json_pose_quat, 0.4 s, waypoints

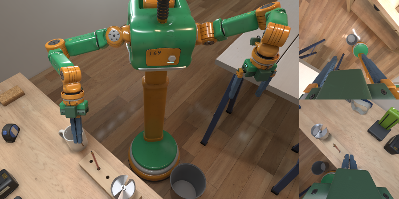R 412 -319 182, 51 -4 -86, -10 -100 -1, 3. L 347 252 305, 0 0 -100, 0 -100 0, 80. Camera 814 -105 854, -64 5 -76, 7 100 1
{"right": {"position": [0.412, -0.319, 0.182], "rotation": [0.006, 0.963, -0.048, 0.264], "gripper": 0.003}, "left": {"position": [0.347, 0.252, 0.305], "rotation": [0.000, -1.000, 0.000, 0.001], "gripper": 0.080}}

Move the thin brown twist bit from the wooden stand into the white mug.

{"right": {"position": [0.359, -0.360, 0.187], "rotation": [0.031, 0.964, -0.159, 0.210], "gripper": 0.000}, "left": {"position": [0.346, 0.252, 0.305]}}
